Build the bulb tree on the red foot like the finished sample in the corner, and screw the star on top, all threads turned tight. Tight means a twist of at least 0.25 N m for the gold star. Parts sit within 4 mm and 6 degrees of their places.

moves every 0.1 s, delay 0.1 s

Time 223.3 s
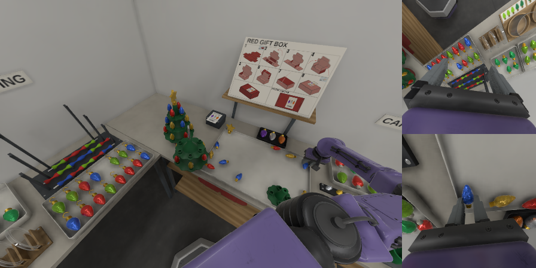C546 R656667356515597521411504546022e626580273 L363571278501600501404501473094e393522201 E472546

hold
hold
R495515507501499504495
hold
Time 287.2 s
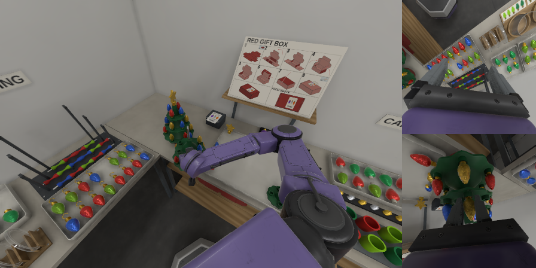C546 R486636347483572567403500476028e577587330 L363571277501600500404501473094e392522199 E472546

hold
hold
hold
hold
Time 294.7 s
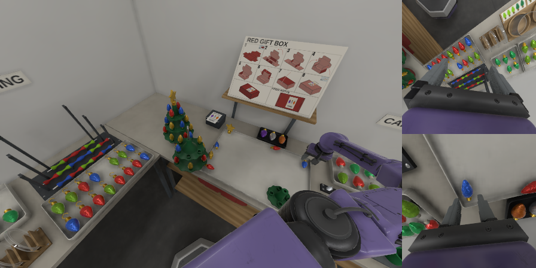C546 R655663356514597519419500559040e625573274 L363571277501600500404501473094e392522199 E472546

R500514500
R499511501
R497506502
R495503503
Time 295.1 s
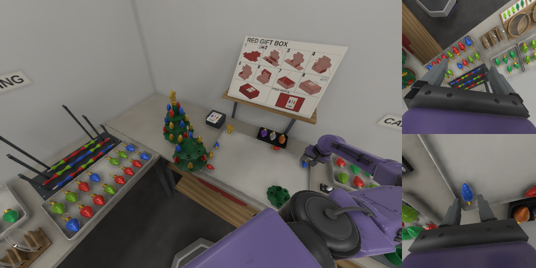C546 R655667356514597519420500560040e625574275 L363571277501600500404500473094e392522199 E472546

R494501504
R494500505
R494500505
hold
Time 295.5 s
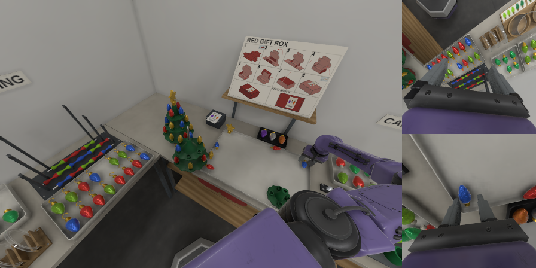C546 R653667358514597519420500560040e625574276 L363571277501600500404501473094e392522199 E472546

R497501502
R498503501
R500506500
R500510500
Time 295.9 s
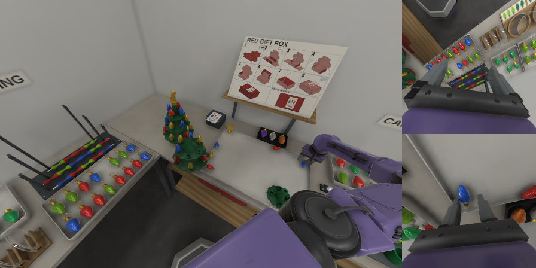C546 R653667358514597519420500560040e625574277 L363571277501600500404501473094e392522199 E472546

R500513500
R499513502
R500510501
R500505500
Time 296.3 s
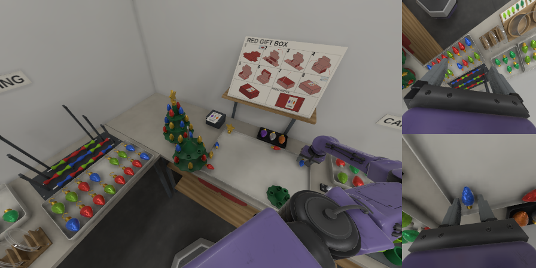C546 R652670358514597519420500560040e624574278 L363571277501600500404500473094e392522199 E472546

hold
hold
R500500500500500500495
hold
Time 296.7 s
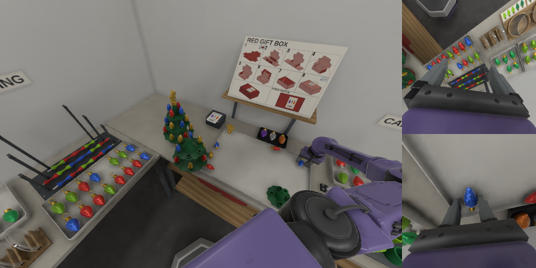C546 R653671358514597519420500560040e624575279 L363571277501600500404501473094e392522199 E472546

R500500500500500500495
R500500500
R500500500500500500495
R500500500
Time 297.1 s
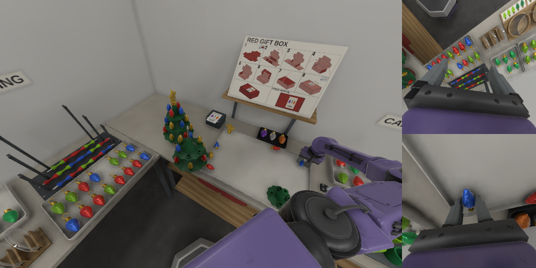C546 R653671358514597519420500560028e624575279 L363571277501600500404501473094e392522199 E472546

R500500500500500500495
hold
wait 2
R497492495
R494483490
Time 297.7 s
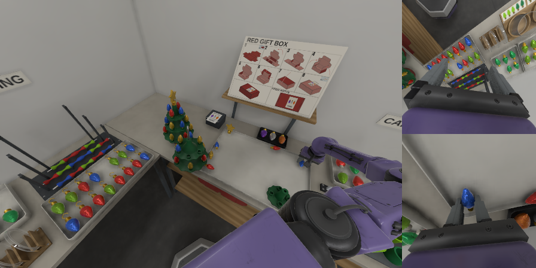C546 R652671358514597519420500560028e624574278 L363571277501600500404500473094e392522199 E472546

R485465481500501500500
R476449475500502502500e505484452
R462438472499503506500e503481448
R449436472497504510500e500481453
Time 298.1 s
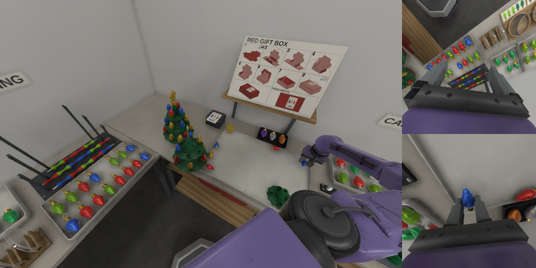C546 R646659352513597519421498561028e626570266 L363571277500600500404500473094e392522199 E472546

R435441477495505515500e499483468
R425449482493506519500
R417458488491507522500
R412466492490508524500
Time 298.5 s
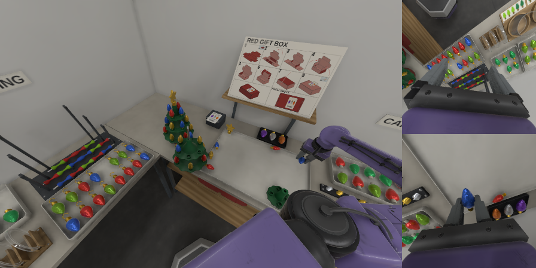C546 R626643346498599514426489566028e625566257 L363572277500600500404500473094e392522199 E472546

R409472496489509525500
R407476499488510526500
R406479501487510526500
R405482502486510527500e500504527
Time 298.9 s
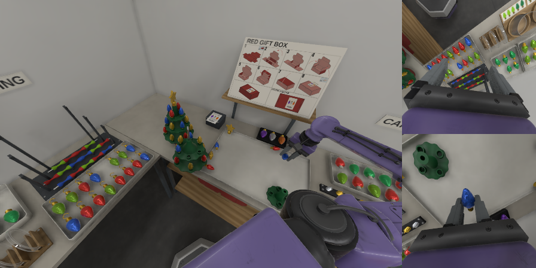C546 R598635345473596504437479575028e625563262 L363572277500600500404500473094e392522199 E472546

R405484504485509527500e499508533
R405486505485509527500e498512536
R406487507484509527500
R406489507483509526500
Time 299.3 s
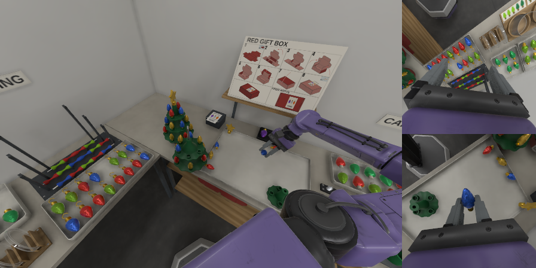C546 R574630346452587496449476583028e625564269 L363571277501600500404501473094e392522199 E472546

R406491508483508526500
R406492509482508525500
R407493510482507525500
R408494510481507525500
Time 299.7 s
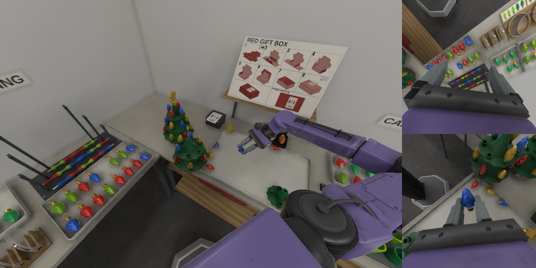C546 R542627349428567485464481591028e622570287 L363571277500600500404500473094e392522199 E472546

R408496510481506525500
R410498511481506524500
R416500511482505522500
R425503510483504519500
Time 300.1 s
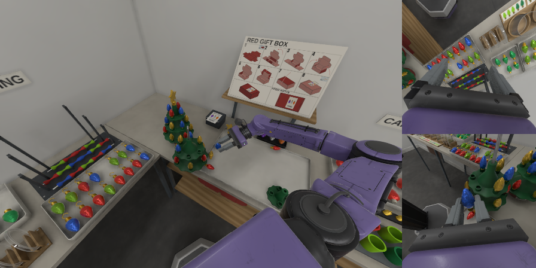C546 R515626352413543478472491596028e614575303 L363571277500600500404500473094e392522199 E472546

R441506508487503515500
R457508506490502511500
R474508504494502507500
R486507502
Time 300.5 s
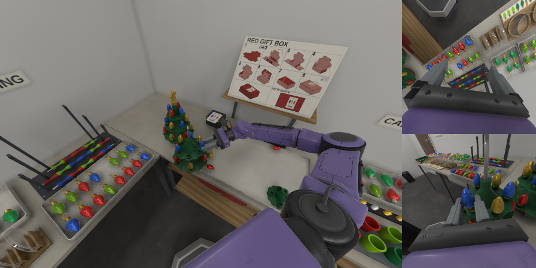C546 R500628354407528476474500597028e605579313 L363571277501600500404501473094e392522199 E472546

hold
R498503501
hold
hold
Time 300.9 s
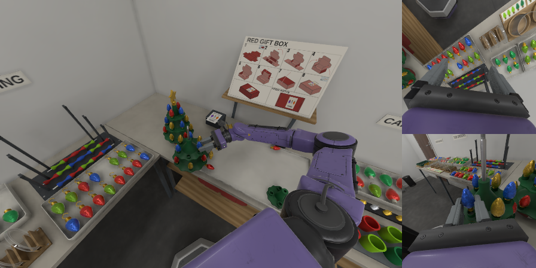C546 R498629355407527476475500597028e604580314 L363571277501600500404501473094e392522199 E472546

R500500500
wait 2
R500501499499500501500
R500502498
R500505498
R501507499
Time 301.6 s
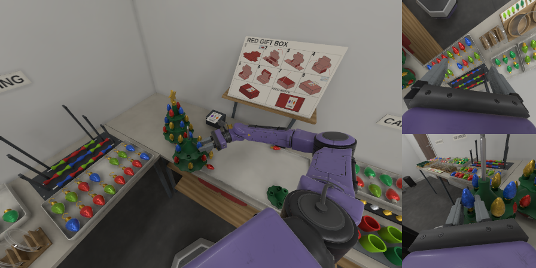C546 R498630355406526476475501597028e604580314 L363571277501600500404501473094e392522199 E472546

R501508499
R501508500
R500508500
R500508500
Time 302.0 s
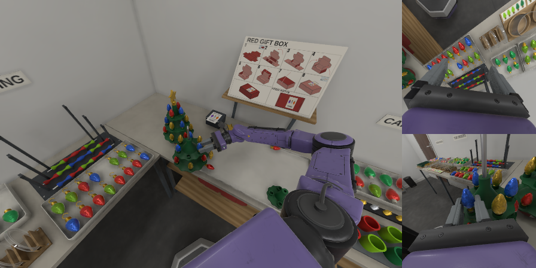C546 R498632354406526476475501597028e603581315 L363571277501600500404501473094e392522199 E472546

R500508499
R500508499
R500506500
R500504500
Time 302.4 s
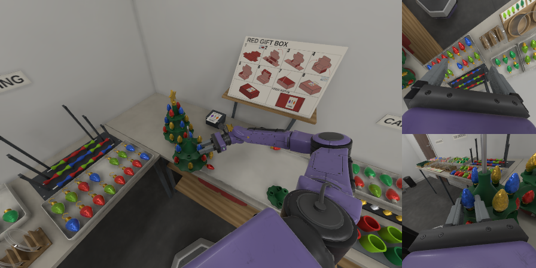C546 R498635354406526476475501597028e603582315 L363571277501600500404501473094e392522199 E472546

hold
hold
hold
hold
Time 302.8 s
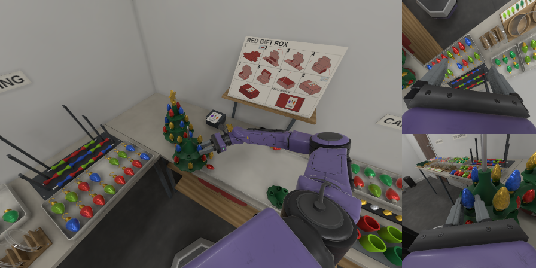C546 R498635355406525476475501597028e603582316 L363571277501600500404501473094e392522199 E472546

hold
R500501500500500500512
hold
hold
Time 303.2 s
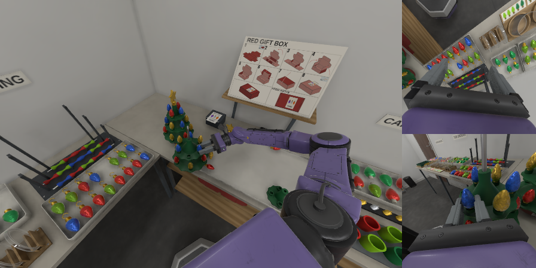C546 R498635354406525476475501597040e602582316 L363571277501600500404501473094e392522199 E472546

hold
R501498500500500499540
R504492501
R509485504500502497500
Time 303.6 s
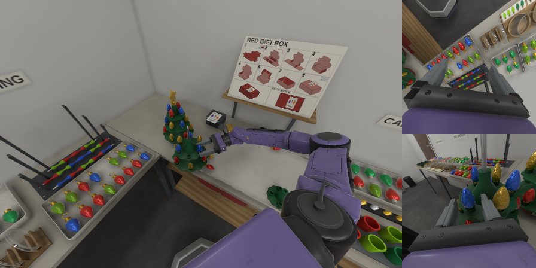C546 R498635354406526476475501597080e603582315 L363571277501600500404501473094e392522199 E472546

R518478511500505491500
R526476519500509484500
R530483525500514477500
R532495529501518473500
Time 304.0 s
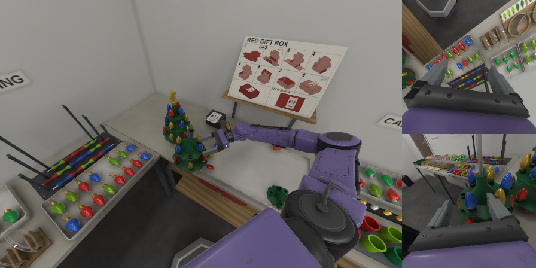C546 R504629358408535481481503598080e608577311 L363571277501600500404501473094e392522199 E472546

R531512531502521471500
R529528532503523473500
R524546528503521477500
R520559523503518482500
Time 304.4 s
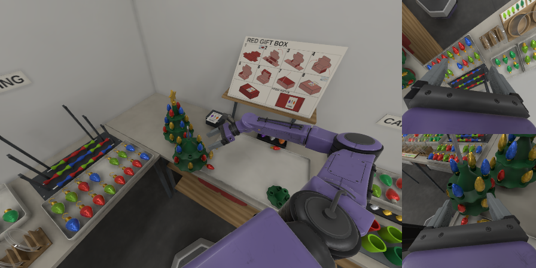C546 R512631366419558497500505600080e610575308 L363571277501600500404501473094e392522199 E472546

R513565515503512488500e491509509
R508563509502507493500e489513511
R504552504
R502539501
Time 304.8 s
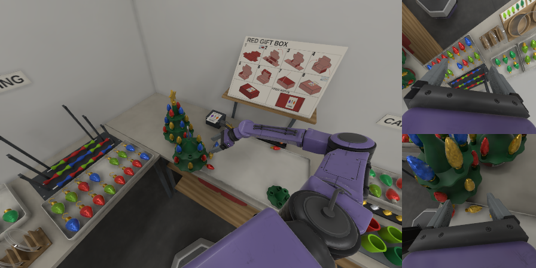C546 R517651372430570511516501599080e608578311 L363571277501600500404501473094e392522199 E472546

R501525500500501499500
R500514500
R500507499
hold
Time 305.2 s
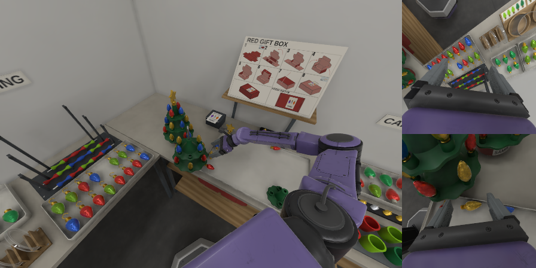C546 R517660372430571512517500598080e606580312 L363571277501600500404500473094e392522199 E472546

hold
hold
hold
hold
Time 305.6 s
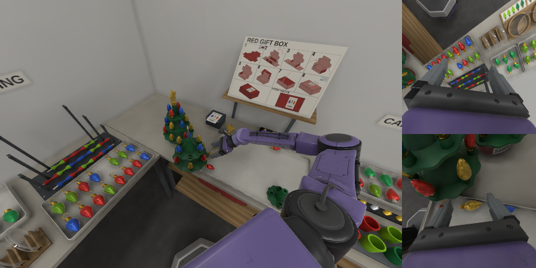C546 R517660372430571512518500598080e606580312 L363571277501600500404501473094e392522199 E472546

R499505501
R499510501501499500500
R499517501
R499520500
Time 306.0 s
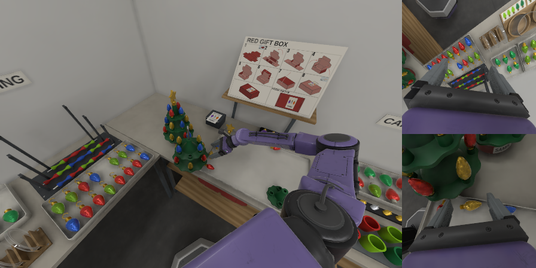C546 R517662372430571512517500599080e605581313 L363571277501600500404501473094e392522199 E472546

R500520500
R500517500
R500513500
R500508500
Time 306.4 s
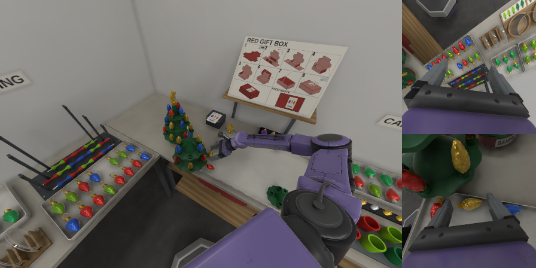C546 R517668372430571512517500599080e603583315 L363571277501600500404501473094e392522199 E472546

R500505500
hold
hold
R500500500500500500495
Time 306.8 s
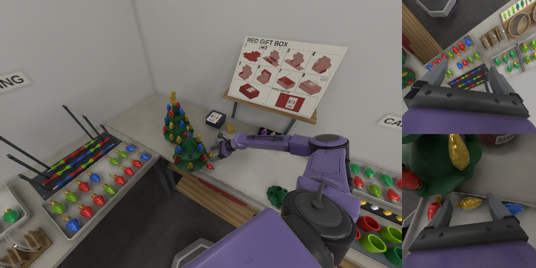C546 R517669372430571512517499599080e603583315 L363571277501600500404501473094e392522199 E472546

hold
R500500500500500500495
hold
R500500500500500500495
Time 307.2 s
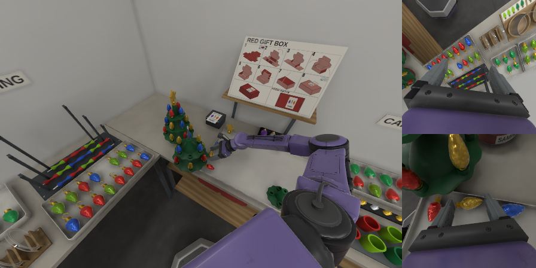C546 R517669372430571512517499599070e603583315 L363571277501600500404501473094e392522199 E472546

hold
R500500500500500500495
hold
R500500500500500500495
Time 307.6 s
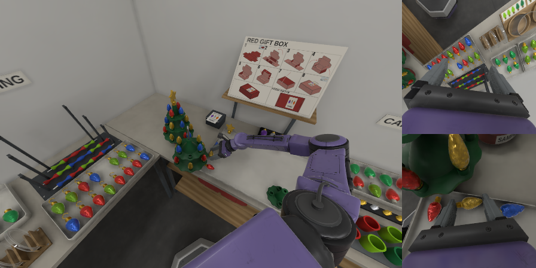C546 R517669372430571512517499599061e603583315 L363571277501600500404501473094e392522199 E472546

hold
R500501500500500500495
R500500500
R499501500500500500495
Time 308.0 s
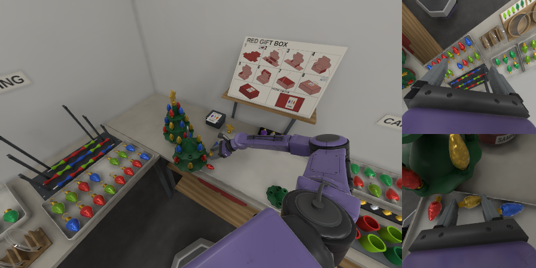C546 R517669372430571512517499599053e603583315 L363571277500600500404500473094e392522199 E472546

R499501501
hold
R499501501500500500495
hold
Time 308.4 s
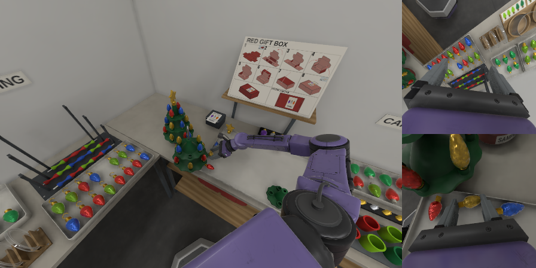C546 R517669372430571512517499599051e603583315 L363571277500600500404501473094e392522199 E472546

hold
hold
hold
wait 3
R499493501500499500500
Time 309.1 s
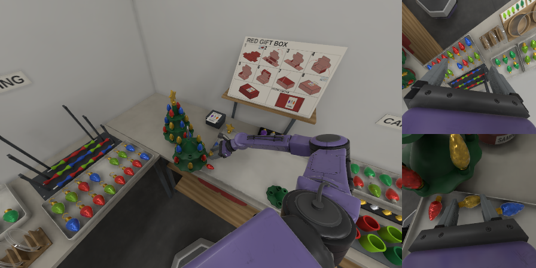C546 R517669372430571512517499599051e603583315 L363571277501600500404501473094e392522199 E472546

R498484501500497499500
R497474500500489496500
R498468500501480493500
R499470499501471492500
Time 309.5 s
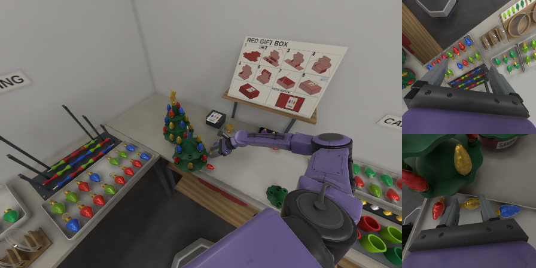C546 R516663372432573507509499600046e603581315 L363571277501600500404500473094e392522199 E472546

R500478499501470493500
R500488499500478495500
hold
hold
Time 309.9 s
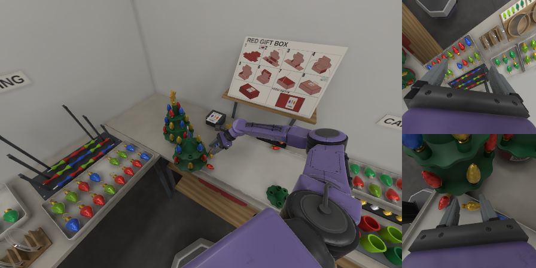C546 R516658372437577490483499599046e600580318 L363571277501600500404500473094e392522199 E472546

hold
hold
hold
hold
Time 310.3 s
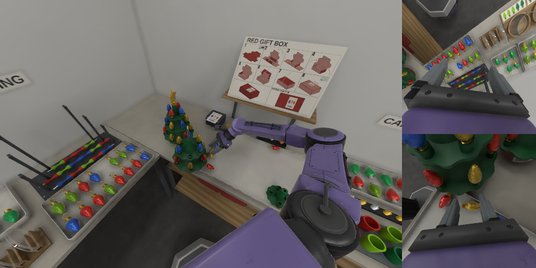C546 R516657372437577489482499598046e599580319 L363571277501600500404500473094e392522199 E472546

hold
hold
hold
hold
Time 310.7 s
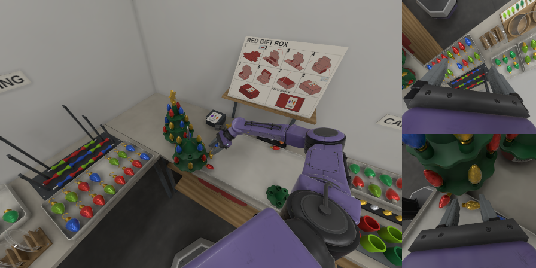C546 R516657372437577489482499598046e599580319 L363571277501600500404501473094e392522199 E472546

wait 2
R505494499499498500500
R510488497498494499500
R511485493494484499500
R508486489491473499500
R501492489491464501500
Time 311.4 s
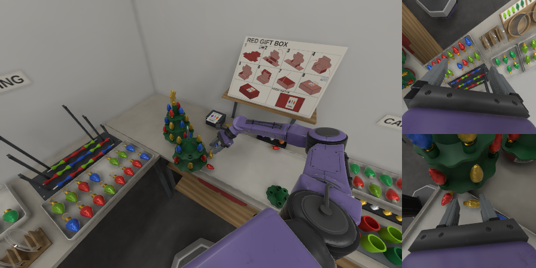C546 R519654371439577482474502596046e598579320 L363571277501600500404500473094e392522199 E472546

R495497493493459504500
R492504500497459507500
R490510504500463509500e444520524
R491516506502472508500e451521518
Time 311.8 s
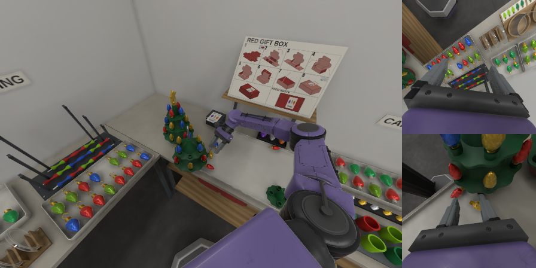C546 R518654369450573453437506578046e583583328 L363571277500600500404500473094e392522199 E472546

R493520505502481506500e462520510
R497518503502489503500
R498513501
hold
